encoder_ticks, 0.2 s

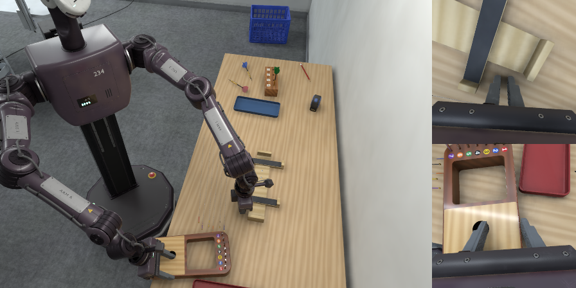R joints 87 16 -119 52 -28 23 -96, 702 -41 835, 29 49 -82, 86 -51 0, 57. L joints 85 17 -115 30 -71 20 -11, 652 289 814, 1 1 -100, 88 -48 1, 12. Torso joints 702. Camera 1104 -138 1879, -55 37 -75, 56 83 1
3043,2227,699,2643,1727,2310,952,57,3021,2241,737,2388,1239,2273,1922,12,702

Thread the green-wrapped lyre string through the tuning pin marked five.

3042,2225,698,2642,1727,2308,951,55,3020,2240,736,2385,1239,2274,1921,12,702
